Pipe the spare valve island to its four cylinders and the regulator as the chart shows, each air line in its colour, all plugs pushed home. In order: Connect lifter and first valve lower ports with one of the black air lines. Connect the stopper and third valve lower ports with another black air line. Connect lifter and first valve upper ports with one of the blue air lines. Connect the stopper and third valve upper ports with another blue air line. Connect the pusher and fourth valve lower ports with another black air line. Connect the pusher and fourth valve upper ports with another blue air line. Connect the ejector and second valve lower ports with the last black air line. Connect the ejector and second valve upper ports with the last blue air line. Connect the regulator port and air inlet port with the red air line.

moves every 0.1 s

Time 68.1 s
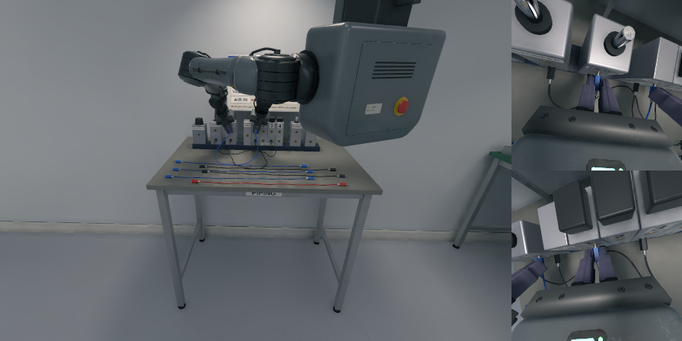C525 R505594571482585550598521499013e583502526 L470595570520585549598478498014e453510465

hold
hold
R501499508 L500498507
R501498512 L500497512
R501497515 L500496514
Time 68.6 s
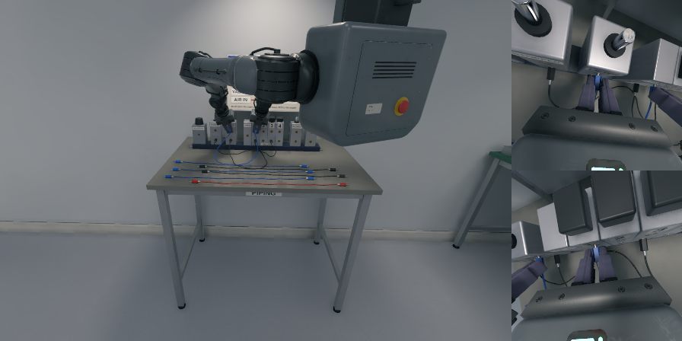C525 R505594571482585549598521499013e583502526 L470595571520585549598478499014e455510466

R500496516 L499496514
L499495512
R500496511 L500496511
R500498506 L500497506
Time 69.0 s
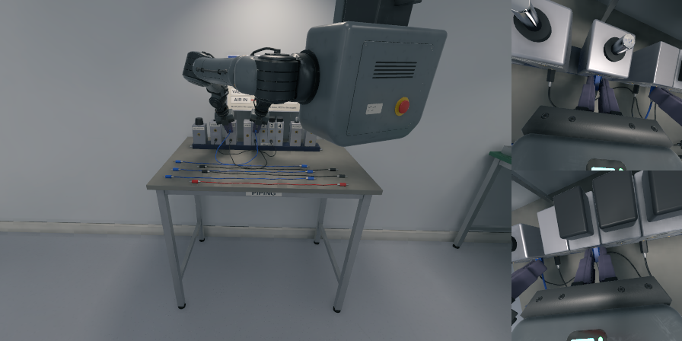C525 R505594572483586548598521499013e583503526 L470595572520586548598478499014e456510468

R500500501 L500499500
R501500500 L500499500
R501500500 L500499500
hold
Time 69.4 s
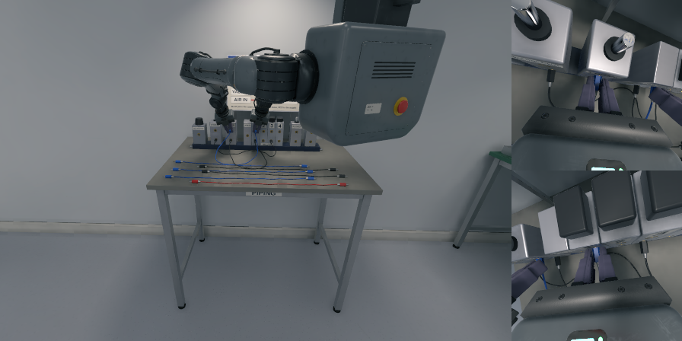C525 R505594572482585550598521499013e583503526 L470595572519585549598479499014e454511466

hold
R501499501
L500498500
hold
L500497500
R501498503 L500497503
R501498507 L500497506
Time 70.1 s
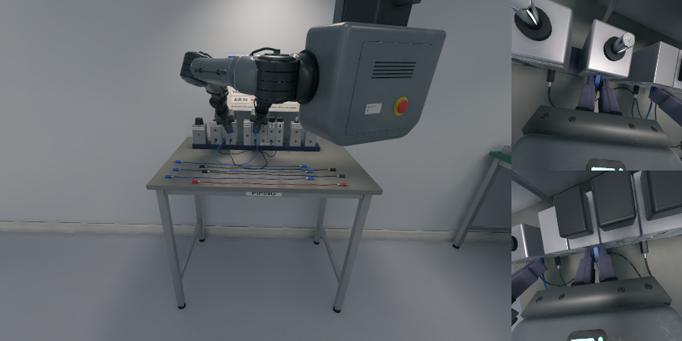C525 R505594572482585550598521499013e583503526 L470595572519585549598479499014e455511466

R501497510 L500496510
R500496513 L500495512
L500495512
R500496512
